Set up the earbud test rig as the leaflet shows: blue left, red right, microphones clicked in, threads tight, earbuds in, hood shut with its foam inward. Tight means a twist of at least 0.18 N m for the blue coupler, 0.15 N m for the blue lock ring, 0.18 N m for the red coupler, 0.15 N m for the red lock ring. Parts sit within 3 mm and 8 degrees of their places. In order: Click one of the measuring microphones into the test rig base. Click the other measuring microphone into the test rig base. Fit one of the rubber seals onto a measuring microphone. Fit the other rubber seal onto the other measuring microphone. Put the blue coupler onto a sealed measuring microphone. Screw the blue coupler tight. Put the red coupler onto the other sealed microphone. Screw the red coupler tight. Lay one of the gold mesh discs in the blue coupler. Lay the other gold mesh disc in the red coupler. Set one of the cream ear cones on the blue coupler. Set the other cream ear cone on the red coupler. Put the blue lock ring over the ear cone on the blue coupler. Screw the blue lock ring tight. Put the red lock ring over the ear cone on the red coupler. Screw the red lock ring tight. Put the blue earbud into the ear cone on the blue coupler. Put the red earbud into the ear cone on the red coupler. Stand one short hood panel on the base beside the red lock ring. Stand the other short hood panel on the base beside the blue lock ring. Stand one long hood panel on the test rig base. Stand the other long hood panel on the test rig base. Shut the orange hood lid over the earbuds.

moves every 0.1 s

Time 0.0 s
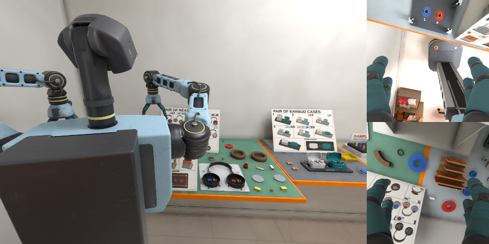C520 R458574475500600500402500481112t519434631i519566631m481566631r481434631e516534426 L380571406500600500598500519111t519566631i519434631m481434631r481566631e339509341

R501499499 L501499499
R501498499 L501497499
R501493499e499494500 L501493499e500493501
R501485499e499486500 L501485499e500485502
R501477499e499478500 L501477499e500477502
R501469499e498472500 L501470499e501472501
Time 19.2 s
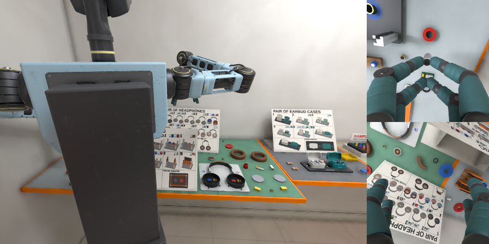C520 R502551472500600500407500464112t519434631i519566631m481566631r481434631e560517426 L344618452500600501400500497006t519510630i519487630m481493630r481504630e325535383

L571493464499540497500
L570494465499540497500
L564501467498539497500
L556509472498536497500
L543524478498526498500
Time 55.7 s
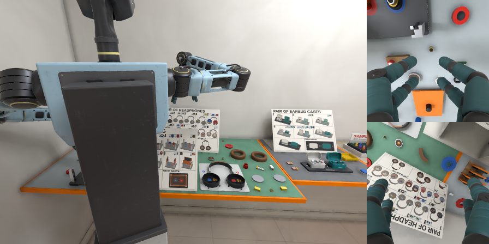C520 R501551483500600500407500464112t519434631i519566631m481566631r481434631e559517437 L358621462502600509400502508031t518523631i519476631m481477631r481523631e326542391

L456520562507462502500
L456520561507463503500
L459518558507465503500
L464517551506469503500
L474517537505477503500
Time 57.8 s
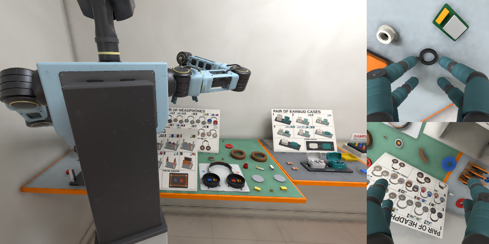C520 R501551483500600500407500464112t519434631i519566631m481566631r481434631e559517437 L337641492490598517414500449030t518523631i519476631m481477631r481523631e349553414

hold
hold
Lt500495500i500505500m500506500r500495500
hold
Lt500495500m500506500r500495500
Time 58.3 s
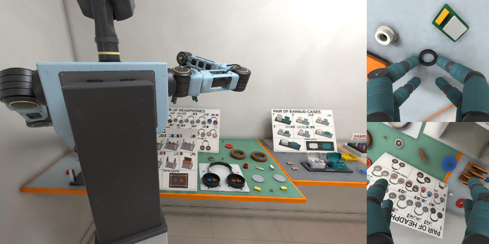C520 R501551483500600500407500464112t519434631i519566631m481566631r481434631e559517437 L337641492490598517414500449023t518519631i519480631m481482631r481519631e349553414

Lt500495500i500505500m500506500r500495500
Lt500497500i500505500m500506500r500495500
Lt500500499i500499500m500506500r500495500
Lt500501500i500499500m500506500r500495500
Lm500506500r500495500
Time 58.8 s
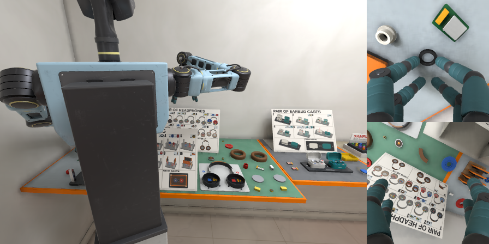C520 R501551483500600500407500464112t519434631i519566631m481566631r481434631e559517437 L337641492490598517414500449021t518518631i519481631m481490631r481513631e349553414

Lm500506500r500495500
Lm500505500r500495500
Lr500495500
Lt500499500i500501500
Lt500493498i500509497m500509496r500492496
Lm500509495
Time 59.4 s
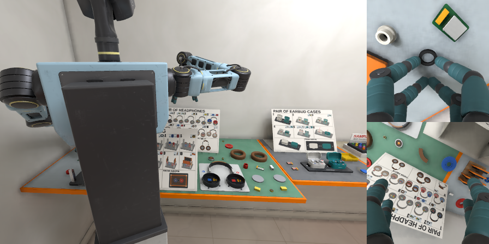C520 R501551483500600500407500464112t519434631i519566631m481566631r481434631e559517437 L337641492490598517414500449017t518517631i519483631m481495632r481507631e349553414

Lt500493498i500509497m500510495r500492496
Li500508498m500510495r500491496
Lt500495498i500507498m500511495r500490495
Li500508497m500512494r500489495
Lt500495498i500509496m500513493r500487494
Lt500494498i500511496m500514493r500486494
Lt500493498i500512496m500516492r500485493
L500499498t500492497i500513495m500517491r500484492
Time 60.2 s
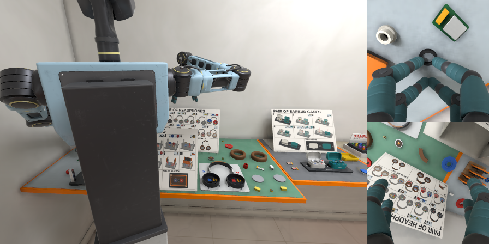C520 R501551483500600500407500464112t519434631i519566631m481566631r481434631e559517437 L337641492490598517414500449010t518513630i519487630m481496631r481507631e349553414

L500497498t500491496i500514494m500518490r500483491
L499493498t500490496i500515493m500519489r500482490
L499485498t500489495i500517492m500520488r500481489
L500471498t500491496i500514494m500517490r500483491
L501454498m500517491
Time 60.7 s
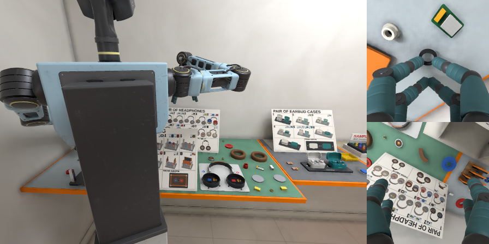C520 R501551483500600500407500464112t519434631i519566631m481566631r481434631e559517437 L337636492490598517414500449010t518513630i519487630m481496631r481507631e346551412

L505444494500502500500t500490496i500516493m500519489r500482490
L511444485500506500500t500488495i500519491m500522487r500478488
L516454478500517500500t500486493i500523488m500525484r500475485
L519469474500531500500t500485493i500524487m500526483r500474484
L523482470499544500500t500484492i500525486m500527481r500474483
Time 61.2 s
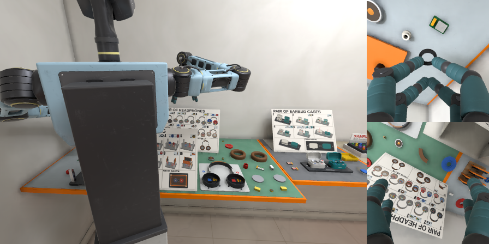C520 R501551482500600500407500464112t519434631i519566631m481566631r481434631e559517437 L342618486493598520406500467010t518513630i519487630m481496631r481506630e333543403

L527492465499551499500t500483492i500526486m500528481r500473482
L532497460499554499500i500527485m500529480r500472482e482491473
L534499457499556499500t500482491i500528484m500530479r500471480
L536499456499556499500t500481490i500529482m500531477r500470479
L536500456499556499500i500530482m500532477r500469478
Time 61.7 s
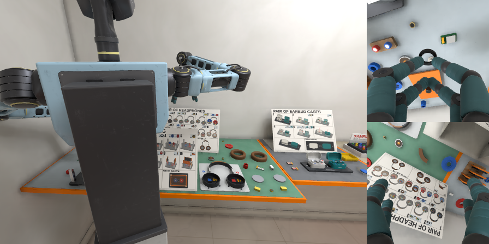C520 R501551482500600500407500464112t519434631i519566631m481566631r481434631e559517437 L355616471507598519408499538010t518513630i519486630m481496631r481506630e326540392

L537500455499556499500t500480490i500531481m500533476r500468477
L537500456499556499500t500479489i500532480m500533475r500467476
L537500456500557499500
L537500456500557500500
L537500456500557500500
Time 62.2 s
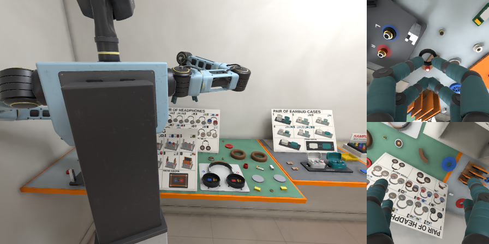C520 R501551483500600500407500464112t519434631i519566631m481566631r481434631e559517437 L369617454518598509459499591010t518513630i519486630m481497631r481506630e323539386

L537500456499556500500e499497501
L536500457499556499500
L535500459499555499500
L531501463499555499500
L526503470499554500500
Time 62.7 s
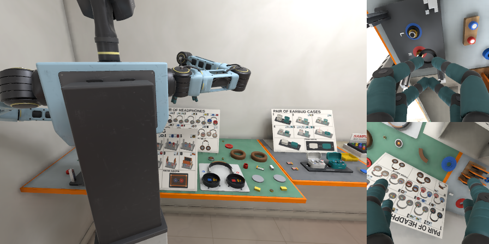C520 R501551483500600500407500464112t519434631i519566631m481566631r481434631e559517437 L383617438519598494533500595010t518513630i519486630m481497631r481506630e323539387

L522512474500545500500
L520524476500529500500
L516533479
L511534486
L505527492
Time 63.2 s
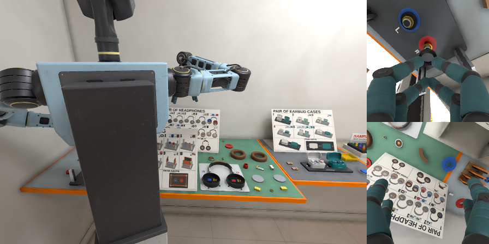C520 R501551483500600500407500464112t519434631i519566631m481566631r481434631e559517437 L390627430515598488561500579010t518513630i519486630m481497631r481506630e327543391

L502517496
hold
Lt500484493i500525486m500527482r500473483
Lt500490496i500517492m500519489r500482490
Lt500492497i500514494m500517491r500484492
hold
L500502499499500500500
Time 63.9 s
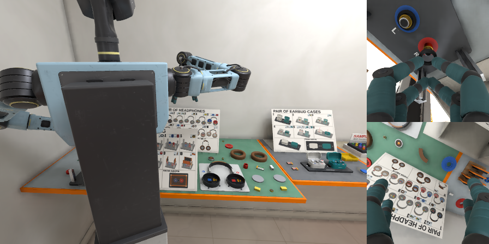C520 R501551483500600500407500464112t519434631i519566631m481566631r481434631e559517437 L390630429516598488561500579010t518513630i519487630m481496631r481507631e328545391

L500504500
L500505500
L500506500499499500500
L500508499
L500511498
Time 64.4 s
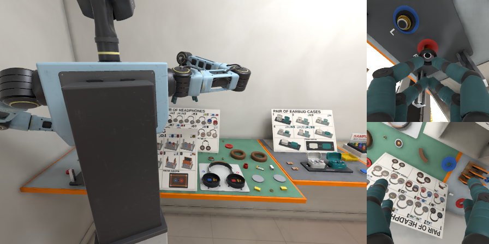C520 R501551483500600500407500464112t519434631i519566631m481566631r481434631e559517437 L390632430516598487561501579010t518513630i519487630m481496631r481507631e328546392

L499514498
L500514498
L500510499
hold
hold
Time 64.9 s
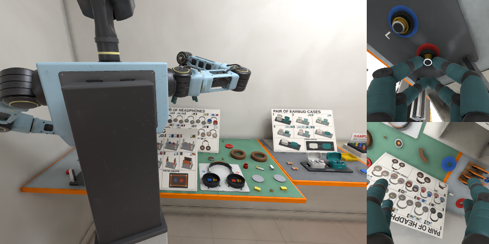C520 R501551483500600500407500464112t519434631i519566631m481566631r481434631e559517437 L390636430516598486561501579010t518513630i519487630m481496631r481507631e330548392

hold
hold
Lt500494497i500512495m500514492r500487493
Lt500502499i500502498m500499497r500500497
Lt500511501i500491501m500483500r500515500
Lt500514502i500486502m500477501r500520501
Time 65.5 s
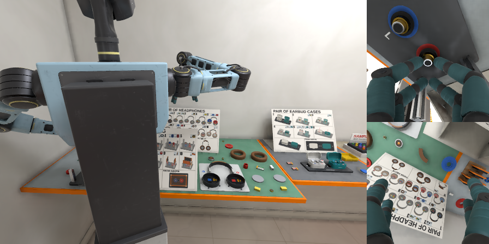C520 R501551483500600500407500464112t519434631i519566631m481566631r481434631e559517437 L390637430516598486561501579018t518519630i519484630m481489630r481513630e330549392

Li500485502
Li500491501
Li500497500m500495500
hold
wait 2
L499495499e498495502
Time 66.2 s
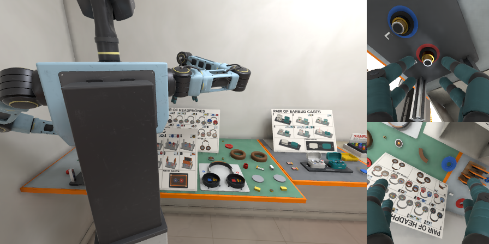C520 R501551483500600500407500464112t519434631i519566631m481566631r481434631e559517437 L390637430516598486561501579038t518527631i519473631m481473632r481527631e330549392

L499486499
L496473502
L490459507
L477454516
L463458527
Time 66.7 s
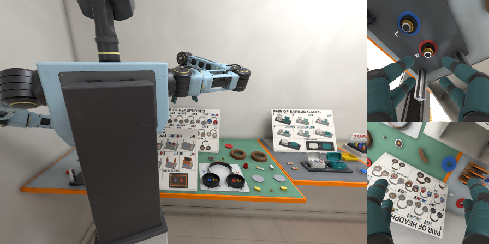C520 R501551483500600500407500464112t519434631i519566631m481566631r481434631e559517437 L387626432516598487561501580038t518527631i519473631m481473631r481527631e326543391

L451466537
L444473543
L444482543
L448493539
L460505530
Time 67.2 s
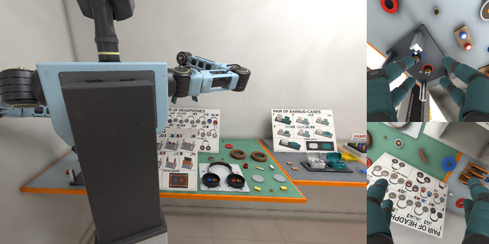C520 R501551483500600500407500464112t519434631i519566631m481566631r481434631e559517437 L367616447516598486561501579038t518527631i519473631m481473631r481527631e324537391

L475516518
L488518508
L495514502
hold
hold
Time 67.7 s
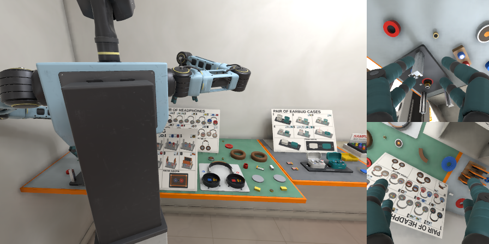C520 R501551483500600500407500464112t519434631i519566631m481566631r481434631e559517437 L361621452516598486561501579038t518527631i519473631m481473631r481527631e326539394

hold
hold
B501500499
B506499491
B515496477
B527493460
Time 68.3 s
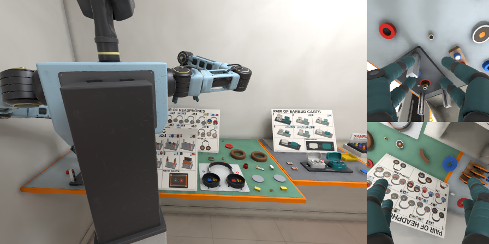C520 R503551482500600500406500466112t519434631i519566631m481566631r481434631e560517437 L363621456515598487563501578038t518527631i519473631m481473631r481527631e326539400

B537490446
B544488435
B547487429
B548487427
B546487431
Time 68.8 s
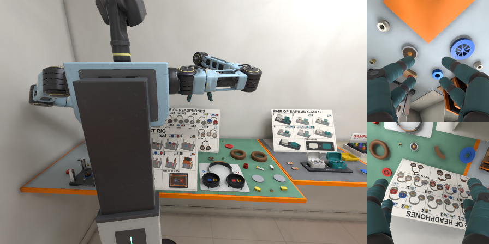C520 R526552491500600499401500488112t519434631i519566631m481566631r481434631e571517432 L383622497512598483579501561038t518527631i519473631m481473631r481527631e334539449

B541488439
B533491451
B523494466
B511498483
hold
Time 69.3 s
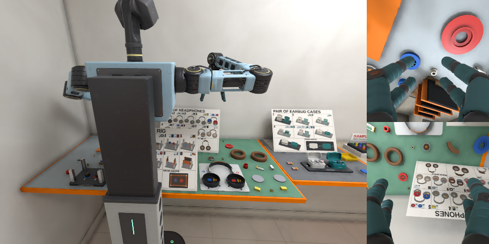C520 R543552493500600500400500504112t519434631i519566631m481566631r481434631e578518427 L402622521509598481587502548038t518527631i519473631m481473631r481527631e346538481

hold
hold
hold
hold
hold
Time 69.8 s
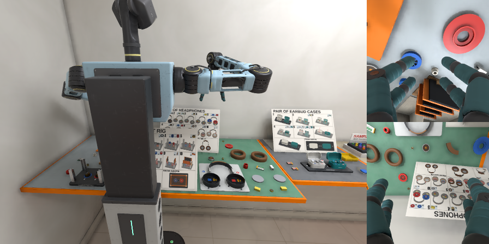C520 R542551492500600500400500504112t519434631i519566631m481566631r481434631e577517428 L401622520509598481587501549038t518527631i519473631m481473631r481527631e346539481

hold
hold
hold
hold
hold
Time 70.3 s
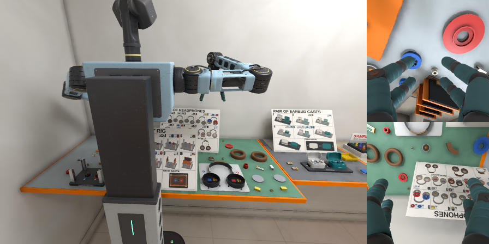C520 R542551492500600500400500504112t519434631i519566631m481566631r481434631e577517428 L401621520509598481587501549038t518527631i519473631m481473631r481527631e346539481

L496501502500491500500
L492501505501480501500
L486502508501466501500
L482503510501457502500
L479504512501450502500
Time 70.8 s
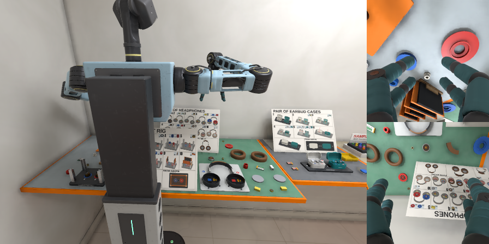C520 R542551492500600500400500504112t519434631i519566631m481566631r481434631e577517428 L399622524513598485570501571038t518527631i519473631m481473631r481527631e345539479

L478505513501448502500
L479505514501446502500
L479505514500446503500
L479504515500446503500
L479505514500446502500
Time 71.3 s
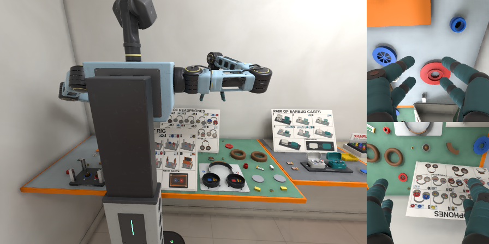C520 R542551492500600500400500504112t519434631i519566631m481566631r481434631e577517428 L394624533516599498505501600038t518527631i519473631m481473631r481527631e343540477

L479505514500446502500
L479505515499446502500e503501506
L479504515499446502500
L479504515498446502500
L480504515498446502500
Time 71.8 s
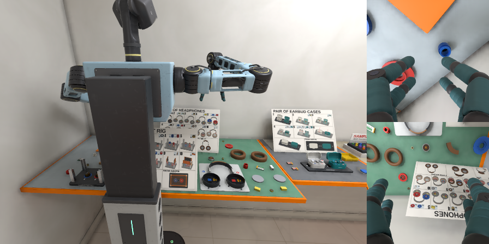C520 R542551492500600500400500504112t519434631i519566631m481566631r481434631e577517428 L389626542511599508436501577038t518527631i519473631m481473631r481527631e345541479

L480504515498446501500
L481504515498447501500
L481505513498449501500
L485509510499461501500
L490512506500475501500
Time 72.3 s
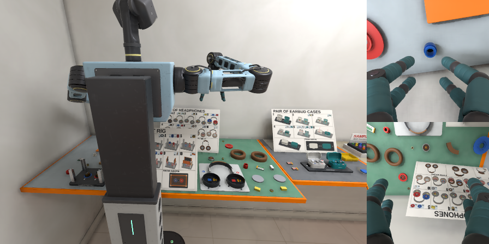C520 R542551492500600500400500504112t519434631i519566631m481566631r481434631e577517428 L384629551502600510402500518038t518527631i519473631m481473631r481527631e351544482

L495511503500487500500
hold
hold
hold
hold
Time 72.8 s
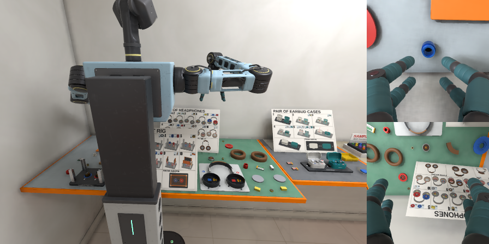C520 R542551492500600500400500504112t519434631i519566631m481566631r481434631e577517428 L383631552501600509400500507038t518527631i519473631m481473631r481527631e353545483

L500506498501501501500
L500512497
L500518497
L500521498
L500521498
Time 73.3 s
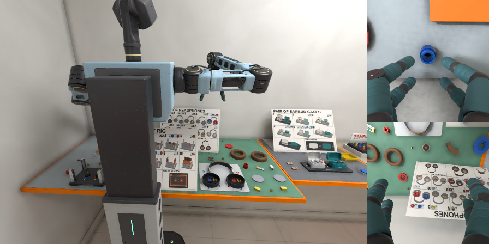C520 R542551492500600500400500504112t519434631i519566631m481566631r481434631e577517428 L383637552501599510400500507038t518527631i519473631m481473631r481527631e355547483

L500519499
L500513498
hold
hold
hold
hold
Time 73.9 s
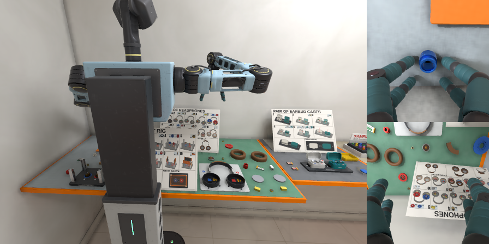C520 R542551492500600500400500504112t519434631i519566631m481566631r481434631e577517428 L383641552500599510400500507038t518527631i519473631m481473631r481527631e357550483

Lt500495500i500506500m500506500r500494500
hold
Lt500494500i500506500m500506500
Lt500494500i500506500m500506500r500494500
Lt500494500i500506500m500506500r500494500
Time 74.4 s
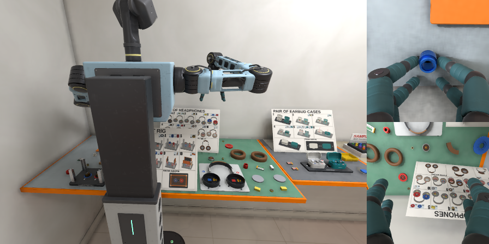C520 R542551492500600500400500504112t519434631i519566631m481566631r481434631e577517428 L383641552500599510400500507023t518520631i519480631m481480631r481520631e357550484

Lt500494500i500506500m500506500r500494500
Lt500500499i500501500m500506500r500494500
Lt500500499m500506500r500494500
Li500501499m500506500r500494500
Lm500506500r500494500
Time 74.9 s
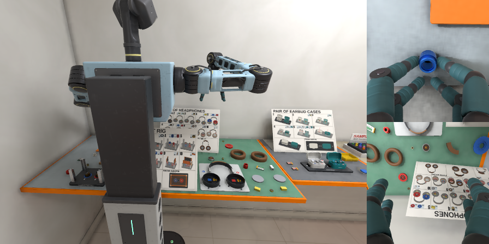C520 R542551492500600500400500504112t519434631i519566631m481566631r481434631e577517428 L383641552500599510400500507023t518520631i519480632m481489632r481511631e357550484

Lm500506500r500494500
Lm500506499r500494499
Lt500497499i500506498m500505498r500496498
Lt500491497i500515495m500512494r500488494
Lt500485494i500524490m500520488r500481488
Lt500484494i500525489m500521487r500479487
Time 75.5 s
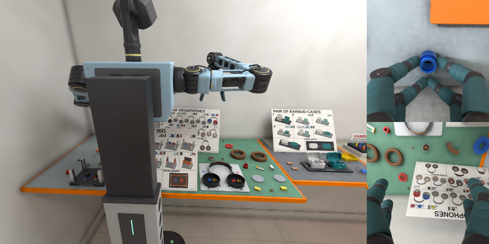C520 R542551492500600500400500504112t519434631i519566631m481566631r481434631e577517428 L383641552500599510400500507020t518518630i519482631m481495630r481506630e357550483

hold
hold
L500497499
L500495499
L500490500
L500486498
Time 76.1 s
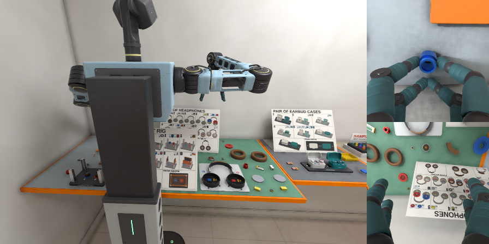C520 R542551492500600500400500504112t519434631i519566631m481566631r481434631e577517428 L383640552500599511400500507019t518518630i519482631m481495630r481505630e356549483

L500476491
L500468482
L499462474
L499464471
L499477475
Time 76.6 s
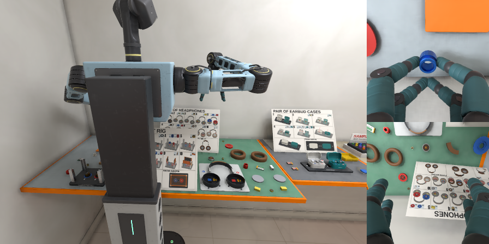C520 R542551492500600500400500504112t519434631i519566631m481566631r481434631e577517428 L380629546500599511400499507019t518518630i519482631m481495630r481505630e346543479

L500492483
L500500490e497496496
hold
hold
hold
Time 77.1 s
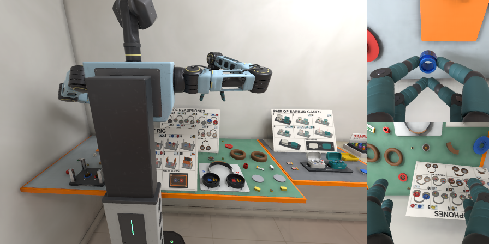C520 R542551492500600500400500504112t519434631i519566631m481566631r481434631e577517428 L379627543500599511400500507019t518518630i519482631m481495630r481505630e343541476

hold
hold
hold
B497500500
B490499500
